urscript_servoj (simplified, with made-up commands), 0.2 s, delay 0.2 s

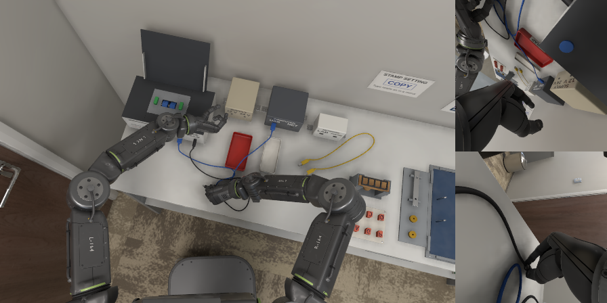R joints 92 35 -135 104 18 15 -3, 444 -29 11, 50 45 -74, -63 77 5, 0, tips 4 29 104, 14 45 106, 5 37 55, -8 33 49, -18 33 44. L joints 93 14 -119 63 13 27 -30, 672 -78 180, 77 -63 -9, 58 63 52, 14, tips 13 -21 104, 13 -58 106, 5 -36 62, -8 -34 55, -18 -33 50. Torso joints 762. Base. Camera 218 -74 1159, 31 -2 -95, -4 -100 1
right: servoj([1.6012, 0.6075, -2.3545, 1.8148, 0.3055, 0.2598, -0.0531])
right: rq_move(255)
right: set_thumb([0.004, 0.029, 0.104])
right: set_index([0.014, 0.045, 0.106])
right: set_middle([0.005, 0.037, 0.055])
right: set_ring([-0.008, 0.033, 0.049])
right: set_little([-0.018, 0.033, 0.044])
left: servoj([1.6314, 0.2462, -2.0768, 1.0971, 0.2193, 0.4664, -0.5238])
left: rq_move(210)
left: set_thumb([0.013, -0.021, 0.104])
left: set_index([0.013, -0.058, 0.106])
left: set_middle([0.005, -0.036, 0.062])
left: set_ring([-0.008, -0.034, 0.055])
left: set_little([-0.018, -0.033, 0.050])
set_torso([0.762])
set_base([0.000, 0.000, 0.0000])

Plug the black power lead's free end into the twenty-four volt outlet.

right: servoj([1.5970, 0.6048, -2.3540, 1.8113, 0.3049, 0.2548, -0.0547])
right: set_thumb([0.003, 0.028, 0.104])
right: set_ring([-0.007, 0.033, 0.050])
right: set_little([-0.018, 0.033, 0.045])
left: servoj([1.6324, 0.2476, -2.0766, 1.0997, 0.2193, 0.4652, -0.5240])
left: set_thumb([0.013, -0.020, 0.104])
left: set_ring([-0.008, -0.034, 0.054])
left: set_little([-0.018, -0.033, 0.049])
set_base([0.000, 0.000, 0.0004])
